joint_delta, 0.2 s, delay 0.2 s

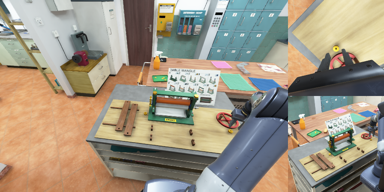R joints 39 47 66 0 67 -21, 483 -341 74, 0 1 -100, 32 95 1, 39. Torso joints 488. Base. Camera 25 164 662, 75 10 -66, 14 -99 0

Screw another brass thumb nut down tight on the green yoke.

R498516518496462514500 B500500500
